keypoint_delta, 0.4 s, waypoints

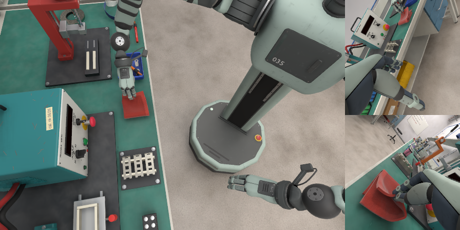R -137 706 403, 4 97 -26, 14 -26 -96, 0, tips 11 34 105, 20 39 104, 6 44 106, -8 34 51. L 248 640 58, -1 100 1, 94 1 -35, 81, tips 13 10 103, 18 -89 104, 3 -89 105, -11 -90 102. Camera 760, 3 91 41, 100 -3 0

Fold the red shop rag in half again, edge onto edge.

R502491492t508543474i493483490m497479486r500501497 L500500500
